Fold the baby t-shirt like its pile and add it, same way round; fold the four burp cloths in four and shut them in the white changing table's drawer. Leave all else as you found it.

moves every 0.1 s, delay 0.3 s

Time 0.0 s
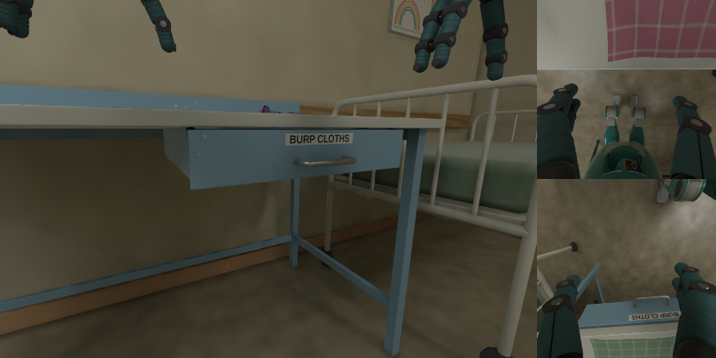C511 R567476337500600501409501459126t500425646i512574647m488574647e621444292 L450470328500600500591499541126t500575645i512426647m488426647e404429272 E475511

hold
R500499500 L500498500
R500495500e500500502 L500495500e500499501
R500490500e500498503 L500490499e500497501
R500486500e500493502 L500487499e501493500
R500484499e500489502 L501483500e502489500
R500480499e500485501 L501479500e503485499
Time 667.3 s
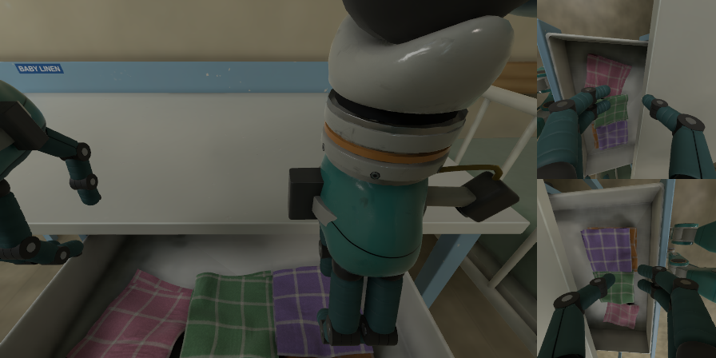C534 R514550283500600508500508400030t500476645i512523646m488523646e588479283 L448542298500596528500472596044t500531646i512470647m488470646e385453265 E500534

hold
R500499500 L500499500
hold
B496501500
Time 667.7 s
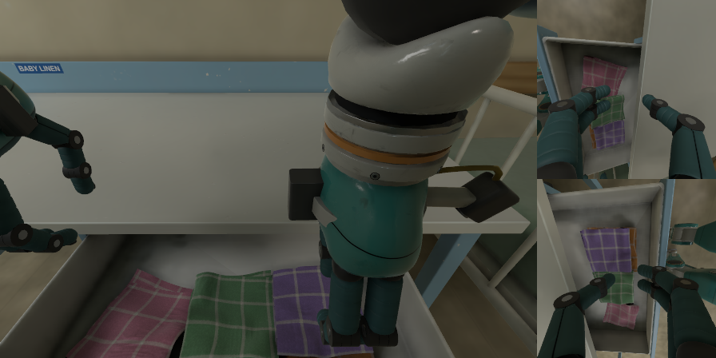C534 R514550283500600508500508400030t500476645i512523646m488523646e588479283 L447540299500596529500471596044t500531646i512470647m488470646e384450264 E500534

B486505500
B471510500
B458514500
B450517500
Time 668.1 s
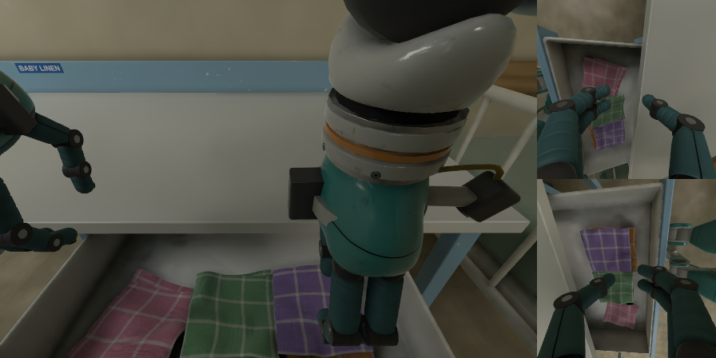C534 R514550282500600508500508400030t500476645i512523646m488523646e588479283 L447540299500596529500471596044t500531646i512470647m488470646e384450264 E500534

B448517500
B451516500
B461513501
B475509501
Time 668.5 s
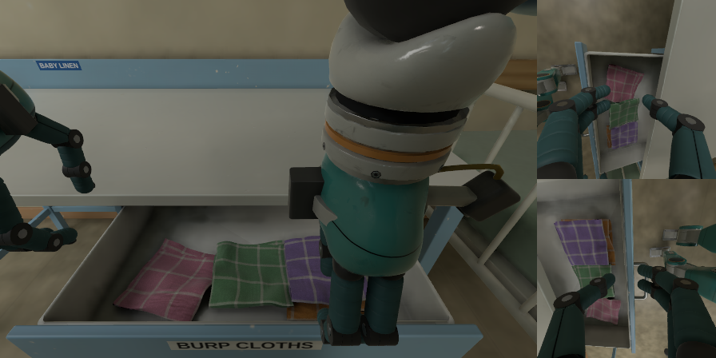C534 R514550283500600509500509400030t500476645i512523646m488523646e589479286 L447540299500596530500470596044t500531646i512470647m488470646e385450267 E500534

R501501503499500500500 B490503500
hold
hold
hold
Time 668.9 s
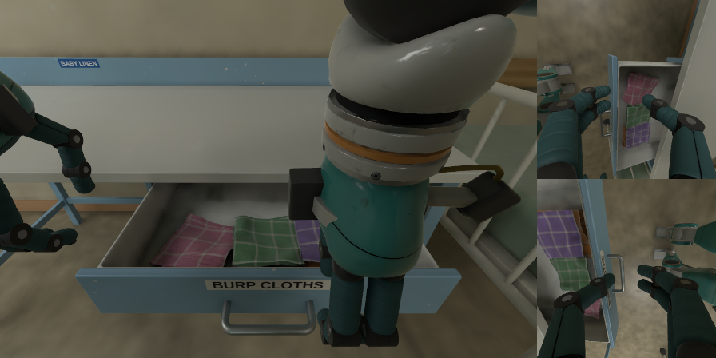C534 R514550283500600509500509400030t500476645i512523646m488523646e588479284 L448540299500595530500470595044t500531646i512470647m488470646e384451265 E500534

hold
hold
L500500500
hold
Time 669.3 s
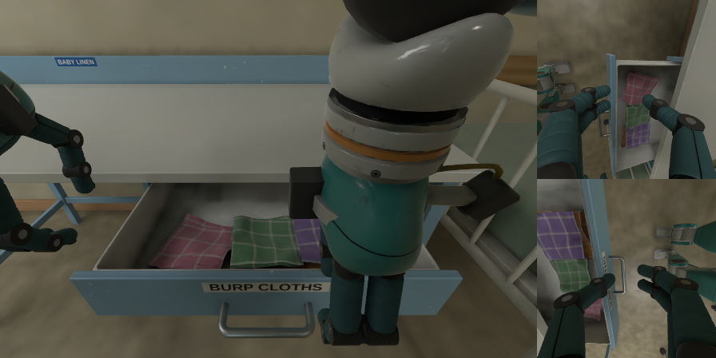C534 R514550283500600508500508400030t500476645i512523646m488523646e588479282 L447540299500596529500471596044t500531646i512470647m488470646e384450264 E500534

hold
hold
R496504501505500500500t500508500i500492500m500492500
R493508502509500500500t500503500i500498500m500498500
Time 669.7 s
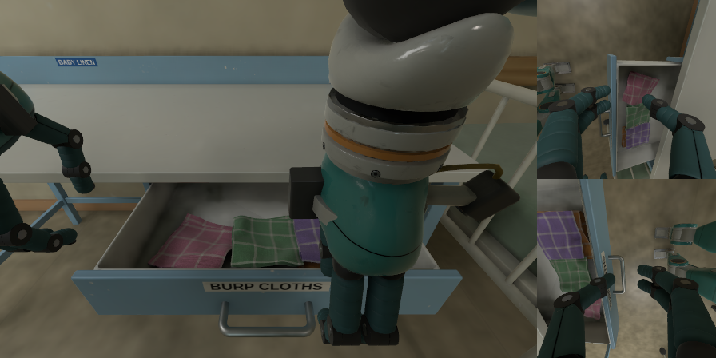C534 R514550282500600508500508400030t500476645i512523646m488523646e588479282 L447540299500596529500471596044t500531646i512470647m488470646e384450264 E500534

R491509501511500500500t500513496i500491497m500490497
R491509502512500500500t500505500i500496500m500495500
R491510502512500500500m500497501
R491510502511500500500t500501502i500499502m500498502
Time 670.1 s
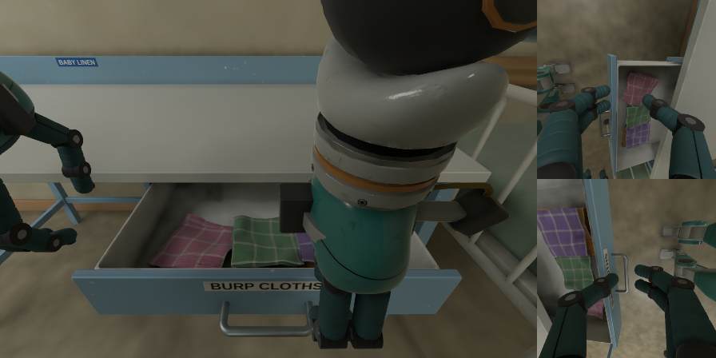C534 R512552283500599516500516401022t500480645i512519646m488519646e586480283 L447540299500596529500471596044t500531646i512470647m488470646e384450264 E500534

R490511502511500500500i500497501m500497501
R490511503511500500500t500511496i500492497m500491497
R491512503512500500500t500501500i500497500m500498500
R492512503512500500500t500502501i500497501m500496500
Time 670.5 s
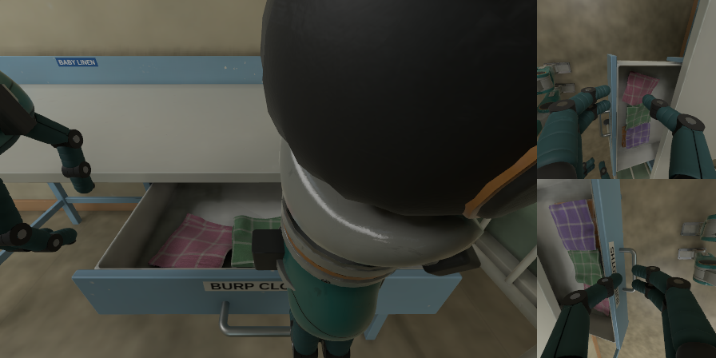C534 R508557284500594533500533406012t500486645i512515647m488514647e580485284 L447540299500596529500471596044t500531646i512470647m488470646e384450264 E500534

R492513504511500500500t500501502i500498501m500497501
R492515504510499500500t500504501i500495500m500495500
R492516505510499500500t500504500i500495500m500496500e484511498
R492516506510500500500t500503499i500498499m500498499e480505500
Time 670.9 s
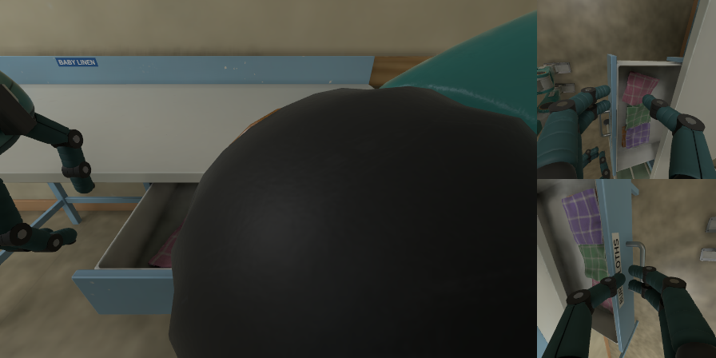C534 R504562286500587549500549413003t500490645i512511647m488509647e572491284 L447540299500596529500471596044t500531646i512470647m488470646e384450264 E500534

R493516506510500500500t500512494i500491496m500490496e477501501
R493516506510500500500t500522487i500483491m500482491e475500501
R494515506510500500500t500524485i500482491m500481490e475500500
R495513505509500500500t500516491i500488494m500487493e476500499
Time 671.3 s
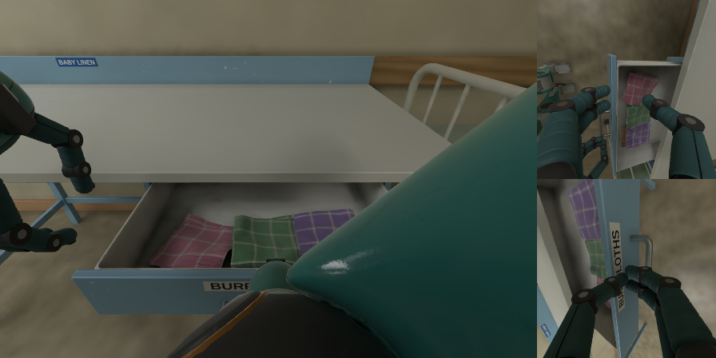C534 R500569289500579561500561421000t500494645i512506646m488505646e565496283 L447540299500596529500471596044t500531646i512470647m488470646e384450264 E500534

R497507503506500500500t500508495i500494497m500493496e485500499
Rt500502499i500499500m500498499
R500500500t500498500i500502501m500501500
Ri500502501
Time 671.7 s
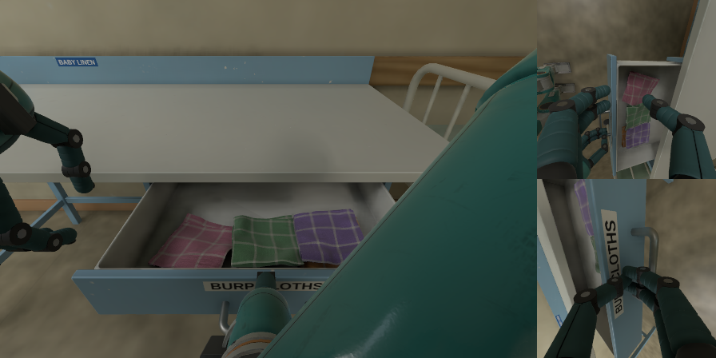C534 R498575291500570572500572430000t500499643i512503645m488502645e554496283 L447540299500596529500471596044t500531646i512470647m488470646e384450264 E500534

R500501500t500499500
R500502502e498497501
R500503504e495494501
R500503506501500500500e494494501
R500504506e494495501
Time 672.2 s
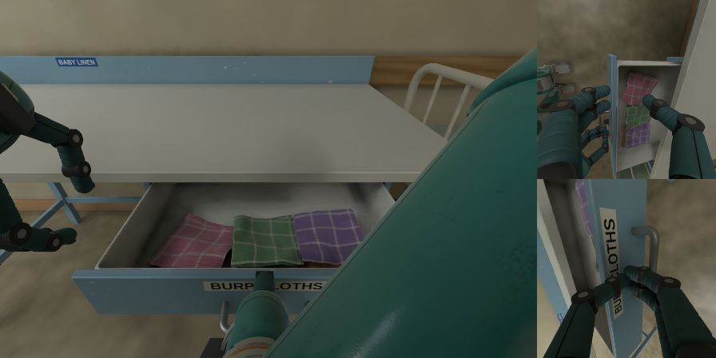C534 R498575291500569572500572431000t500496644i512505646m488504646e553496283 L447540299500596529500471596044t500531646i512470647m488470646e384450264 E500534

R500504506e496497501
R500502507501500500500
R501502507t500504498i500496499m500496499
R501502509501500500500t500514492i500487494m500487494
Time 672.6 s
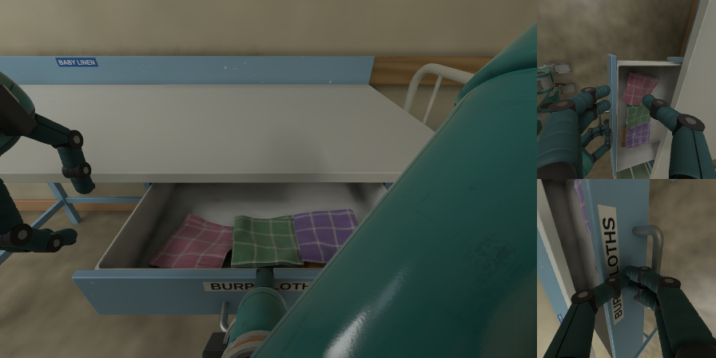C534 R498577293500569573500573431000t500496644i512505646m488504646e550494283 L447540299500596529500471596044t500531646i512470647m488470646e384450264 E500534

R501501511501500500500t500522485i500479488m500479488
R501501513t500520485m500479488
R501500516502501500500t500517489i500483491m500482491
R501499517t500512492i500487493m500486493
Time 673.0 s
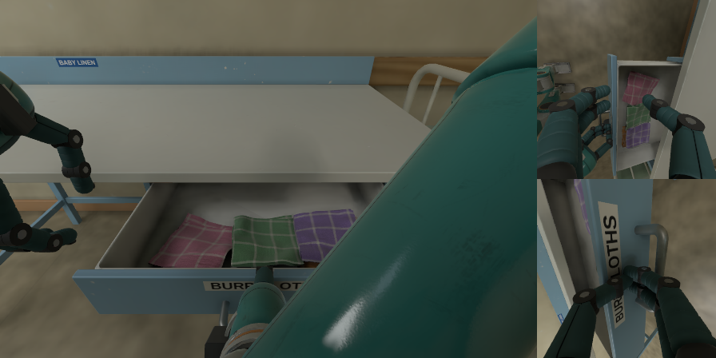C534 R497577295500568573500573432000t500501641i512504646m488504646e550494283 L447540299500596530500470596044t500531646i512470647m488470646e384450264 E500534

R501499518502500500500t500509495i500490495m500488495
R501499519502500500500t500506498i500493497m500491497
R501500521t500502499i500496498m500494498
R501500522502501500500t500499501i500498499m500496499
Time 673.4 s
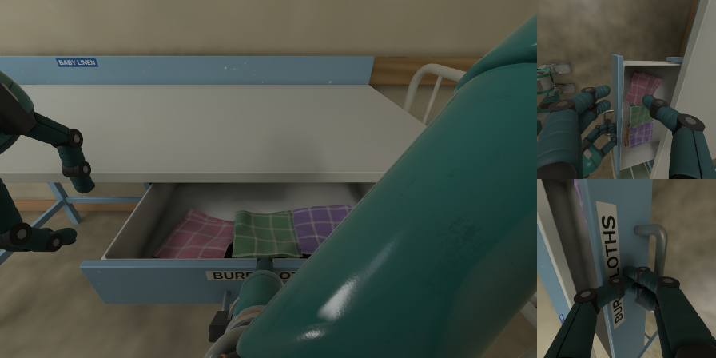C534 R497578299500568574500574432000t500502641i512503645m488503645e551493284 L447540299500596530500470596044t500531646i512470647m488470646e384450264 E500534

R501500523t500499501i500499499m500497499e499496502
R501500523502501500500e499495502
R501500524502500500500
R501500525502500499500i500497499
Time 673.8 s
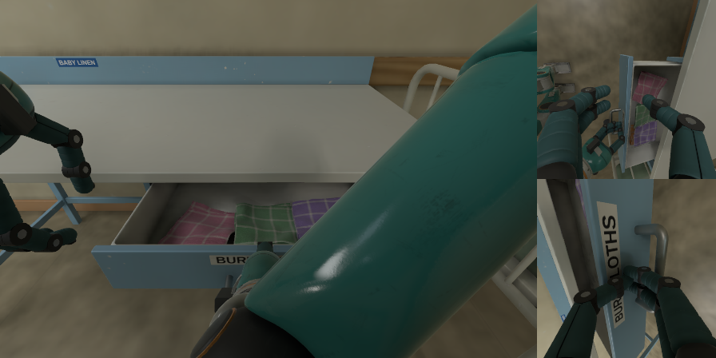C534 R497578306500566575500575434000t500501642i512504646m488504646e552492284 L447540299500596530500470596044t500531646i512470647m488470646e384450264 E500534

R501500526502501499500
R501500525502501500500
R502500525
R502500526502500500500
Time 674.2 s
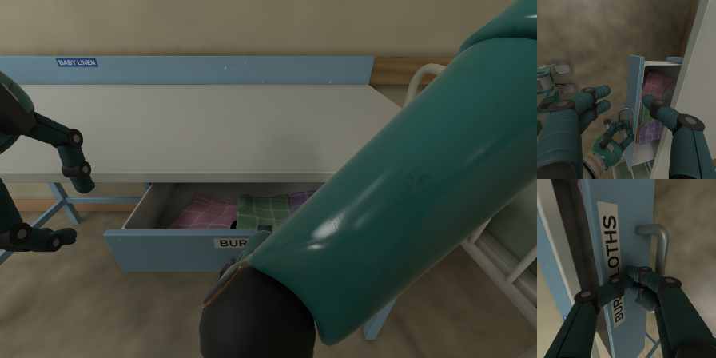C534 R497578315500565576500576435000t500501642i512505646m488505646e552490285 L447540299500596530500470596044t500531646i512470647m488470646e384450264 E500534

R502500525
R502500525502501500500e497498500
R501500524502501500500
R501500523
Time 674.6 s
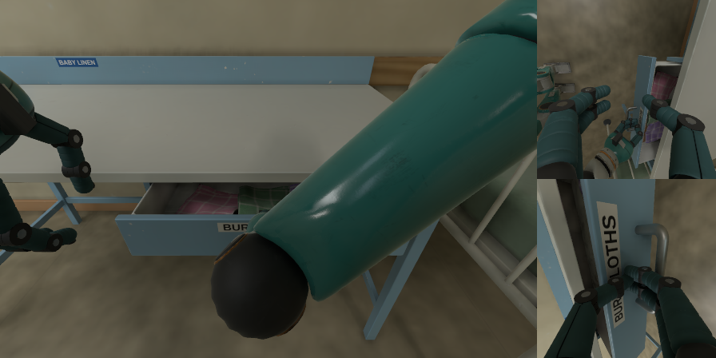C534 R497578323500564577500577436000t500501642i512505646m488505646e553490285 L447540299500596530500470596044t500531646i512470647m488470646e384450264 E500534

R502500522502500500500
R502500521
R502500519502501499500
R502500518502501499500
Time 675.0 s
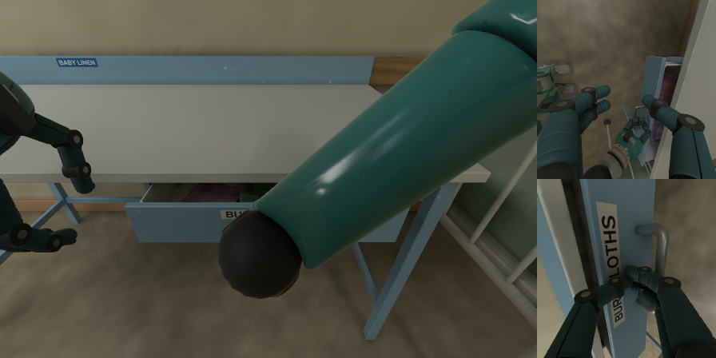C534 R497578331500563578500578437000t500501642i512505646m488505646e552489285 L447540299500596530500470596044t500531646i512470647m488470646e384450264 E500534

R502500517
R502500516
R502500515
R502500515
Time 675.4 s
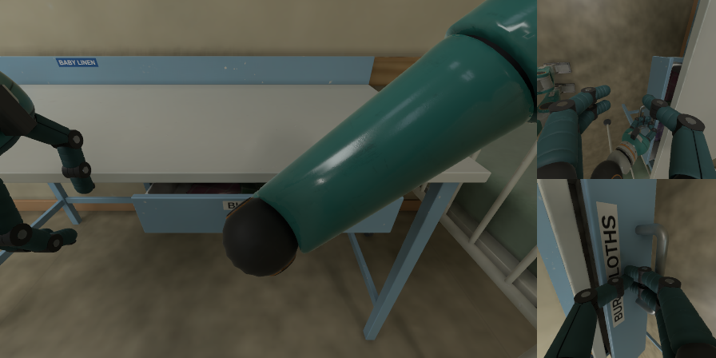C534 R497578337500561579500579439000t500501642i512505646m488505646e551490285 L447540299500596530500470596044t500531646i512470647m488470646e384450264 E500534

R502499514
R502499512
R502500509
R502500507e497498500
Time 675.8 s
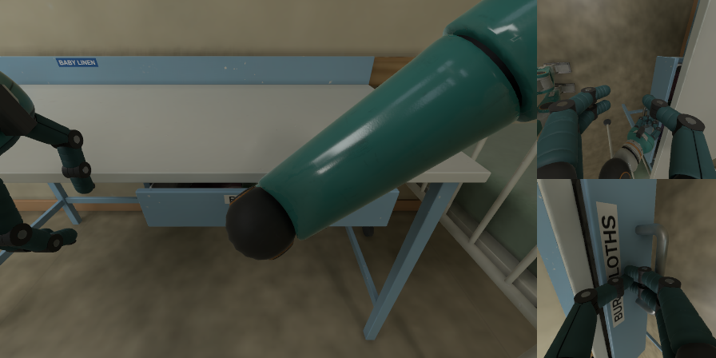C534 R497578342500561579500579439000t500501642i512505646m488505646e551490285 L447540299500596530500470596044t500531646i512470647m488470646e384450264 E500534

hold
hold
R502500507501501500500
R502500509
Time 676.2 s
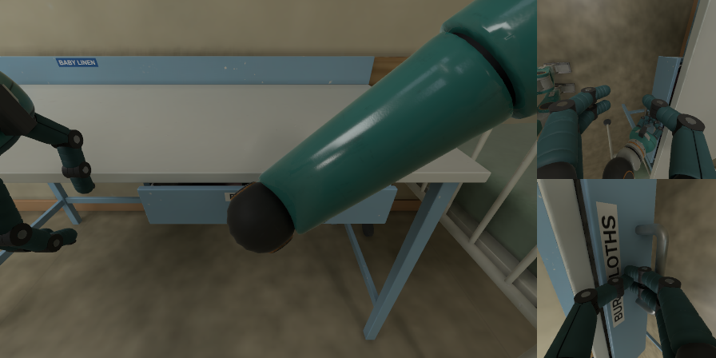C534 R497578343500561579500579439000t500501642i512505646m488505646e550490285 L447540299500596530500470596044t500531646i512470647m488470646e384450264 E500534

R502500510502501500500
R502500510
R502499509
R502499509502500500500
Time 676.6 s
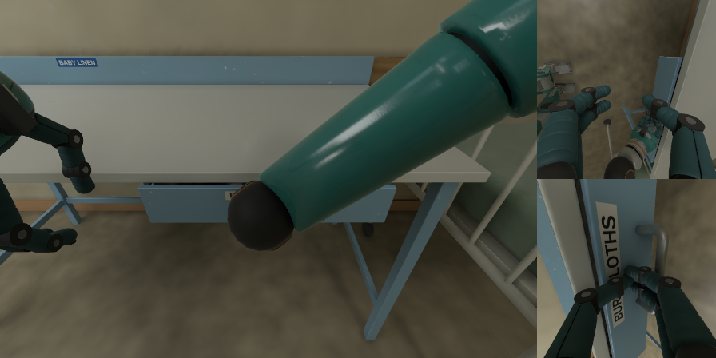C534 R497578344500561580500580439000t500501642i512505646m488505646e550490284 L447540299500596530500470596044t500531646i512470647m488470646e384450264 E500534

R502499510
R502499509
R502499510
R502499512
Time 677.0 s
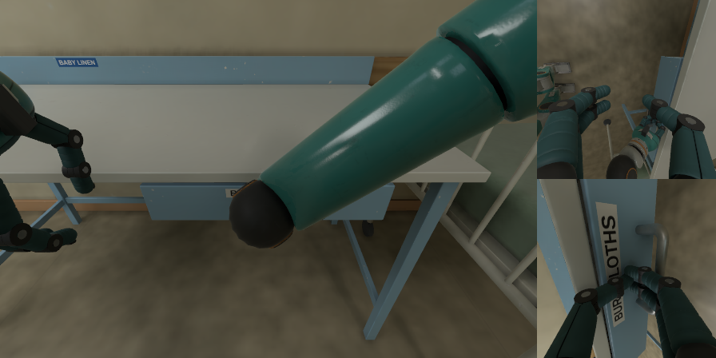C534 R497578346499559580500580441000t500501642i512505646m488505646e549491284 L447540299500596530500470596044t500531646i512470647m488470646e384450264 E500534

R502499513502501499500
hold
R502499513502501500500
hold
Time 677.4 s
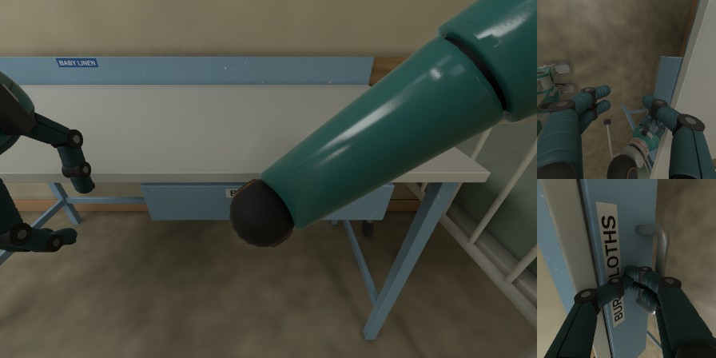C534 R497578347499560580500580440000t500501642i512506646m488505646e549491285 L447540299500595530500470595044t500531646i512470647m488470646e384450264 E500534

hold
R502499507
R502498500501501500500
R502498493500501500500
R502498486
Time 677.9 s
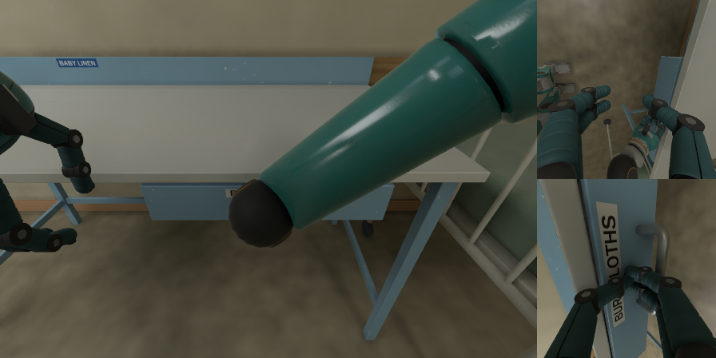C534 R497578347499559580500580441000t500501642i512506646m488506646e549491284 L447540299500595530500470595044t500531646i512470647m488470646e384450264 E500534

R501498481499500500500i500497499m500495499
R502497481498500500500t500501500e503493503
R504495482497500500500t500496501i500501499m500500499
R506494482495500500500t500487502i500509500m500509499
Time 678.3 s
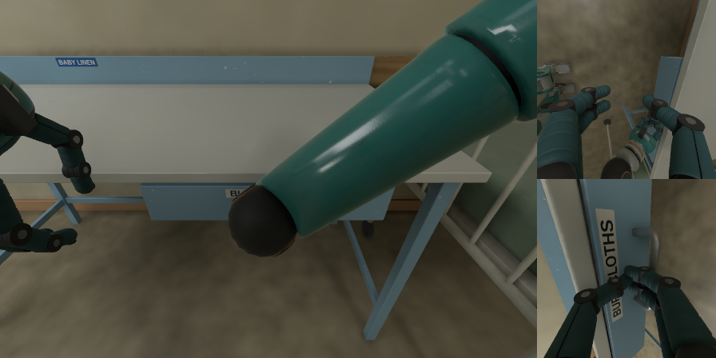C534 R498577342500559580500580441000t500500643i512505646m488504646e551490284 L447540299500596529500471596044t500531646i512470647m488470646e384450264 E500534

R509490481494500499500t500481503i500514501m500514500
R512487481494500499500m500514501
R515486480494501500500t500491501
R516486481494501500500
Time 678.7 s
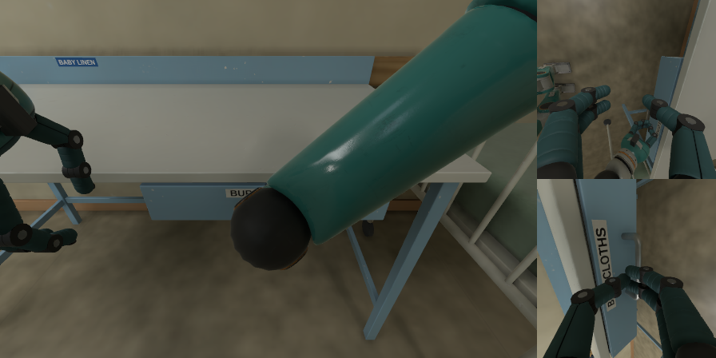C534 R500575334500564577500577436000t500493644i512509646m488508646e554486286 L447540299500596529500471596044t500531646i512470647m488470646e384450264 E500534

R518485482494500500500e518479503
R518484483494500500500t500496500i500504500m500503500e518478502
R520485484494500500500t500488500i500512500m500511500e521478501
R522485485493500500500m500511500
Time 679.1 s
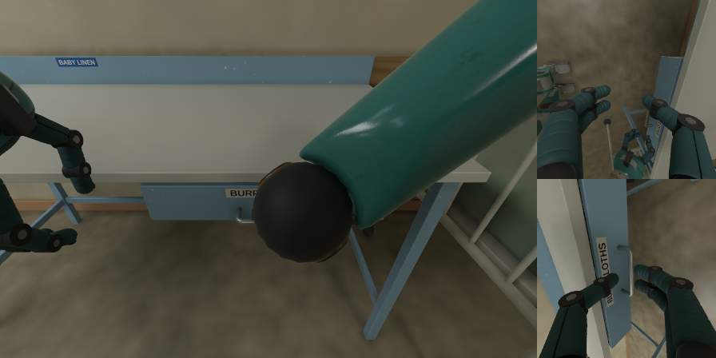C534 R507569325500570571500571430021t500480646i512519647m488519647e562479288 L447540299500596529500471596044t500531646i512470647m488470646e384450264 E500534

R525484485492501500500
R527482486492501500500
R528482487491500500500e529473493
R529482487491500500500e529471490
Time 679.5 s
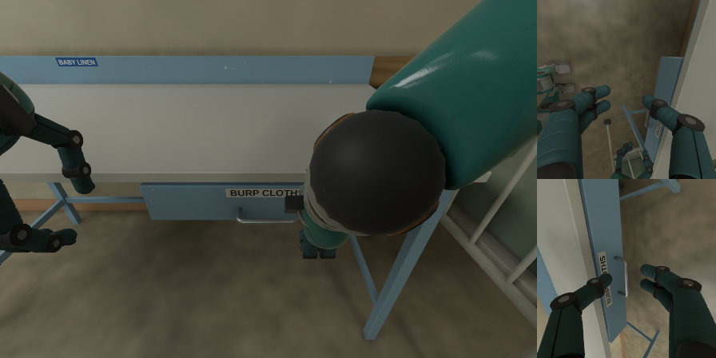C534 R516562318500577564500564423041t500470646i512529647m488528647e571469288 L447540299500596529500471596044t500531646i512470647m488470646e384450264 E500534

R529483488492500500500e529473488
R528483488492500500500e528475486
R526486489492501500500e525477486
R522487491492501500500
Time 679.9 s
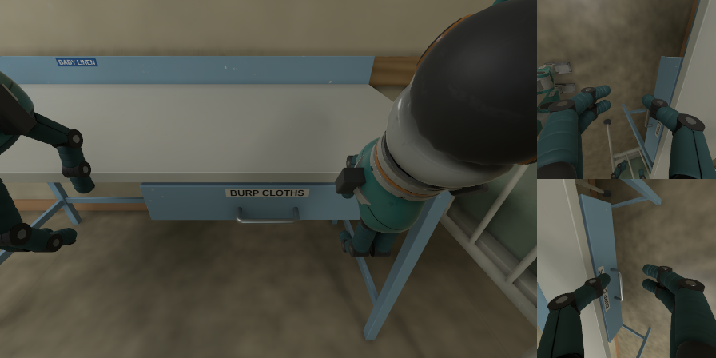C534 R528554312500584554500554416045t500468646i512530647m488530647e584458285 L447540299500596530500470596044t500531646i512470647m488470646e384450264 E500534

R513492495
hold
hold
hold
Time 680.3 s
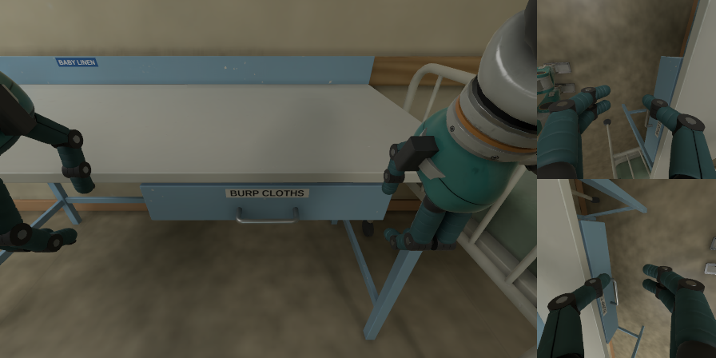C534 R539548307500590544500544410045t500468646i512530647m488530647e595448279 L447540299500596530500470596044t500531646i512470647m488470646e384450264 E500534

R500500500
hold
E508497
E531489
E564476
E597464
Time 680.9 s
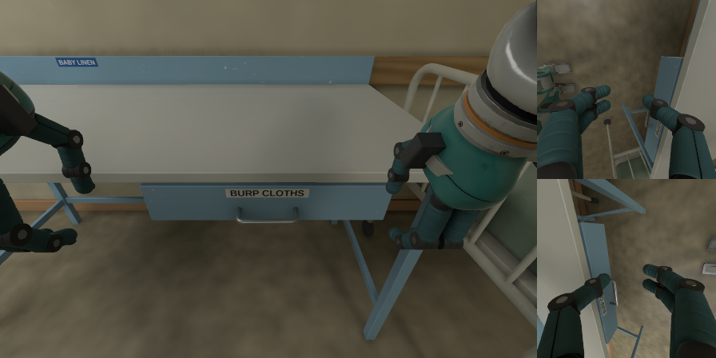C534 R539548307500590544500544410045t500468646i512530647m488530647e596447278 L447540299500596529500471596044t500531646i512470647m488470646e384450264 E500534

E619455
E625453
E613458
E586468
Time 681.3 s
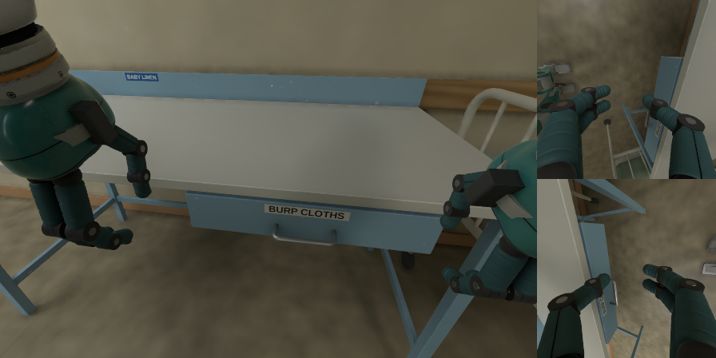C529 R555550296510590543480544412045t500468646i512530647m488530647e605449255 L464542308507596529521471593044t500531646i512470647m488470646e394452288 E513530

hold
hold
hold
hold
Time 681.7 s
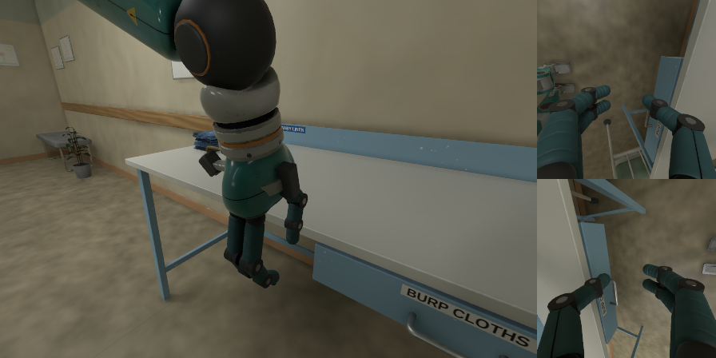C519 R581554261529590533441544433045t500468646i512530647m488530647e605453201 L507546315519596522563471572044t500531646i512470647m488470646e436456330 E541519

hold
hold
hold
Rt500494500i500506500m500506500 Lt500506500i500494500m500494500
Rt500486500i500514500m500514500 Lt500514500i500486500m500486500
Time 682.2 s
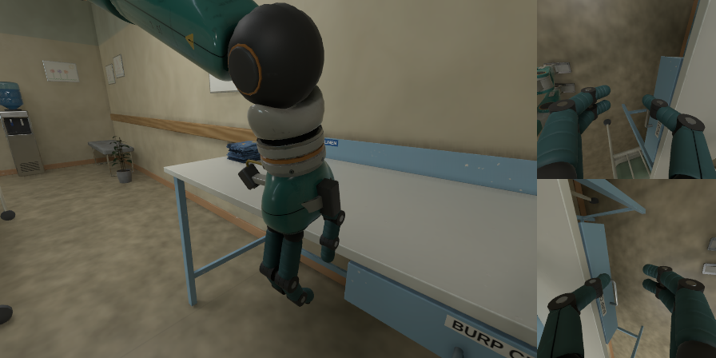C517 R584555254532590530436544437045t500468646i512530647m488530647e603454193 L514547314521596521569471567044t500531646i512470647m488470646e444457335 E546517

Rt500479500i500521500m500521500 Lt500522500i500479500m500479500
Rt500475500i500525500m500525500 Lt500525500i500475500m500475500
Rt500473500i500527500m500524500 Lt500526499i500473499m500476500
Rt500480500m500523499 Lt500523499i500481500m500477499
Ri500514499 Lt500516499i500485499
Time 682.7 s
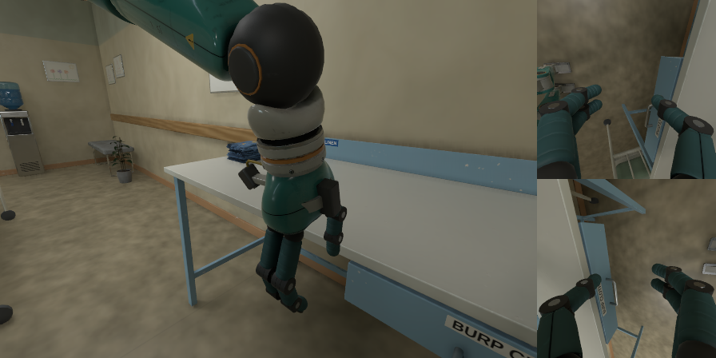C517 R584555254532590531436544437078t500452646i512547647m488547647e603454193 L514547314521596521569471567077t500548646i512454647m488454647e444457335 E546517

Rt500494499
Lt500502500
Lt500499500
hold
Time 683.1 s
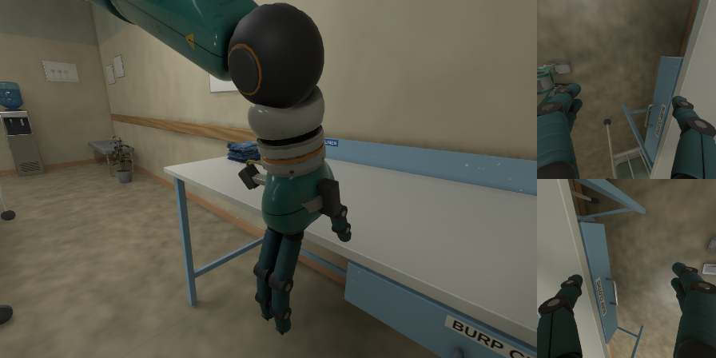C517 R584555254532590531436544437126t500428646i512572647m488573646e603454193 L514547314521596521569471567126t500575645i512428647m488427646e444457335 E546517

hold
hold
hold
hold
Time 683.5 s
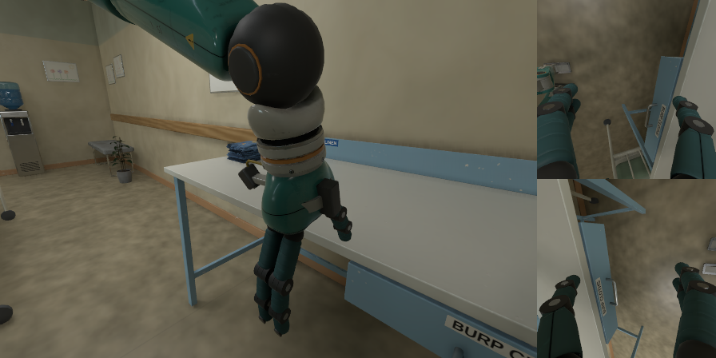C517 R584555254532590531436544437126t500425645i512574647m488574646e603454193 L514547314521596521569471567126t500575645i512426646m488426646e444457335 E546517

hold
hold
hold
hold
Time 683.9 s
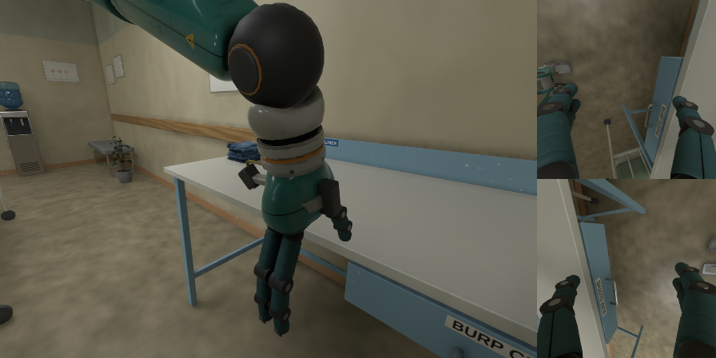C517 R584555254532590531436544437126t500425645i512574647m488574646e603454193 L514547314521596521569471567126t500575645i512426646m488426646e444457335 E546517

hold
hold
hold
hold
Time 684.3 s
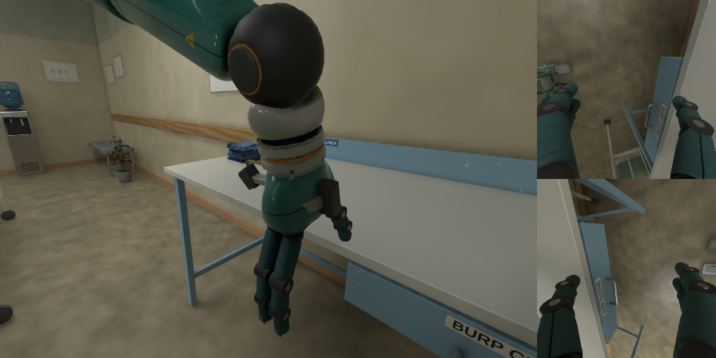C517 R584555254532590531436544437126t500425645i512574647m488574646e603454193 L514547314521596521569471567126t500575645i512426646m488426646e444457335 E546517

done
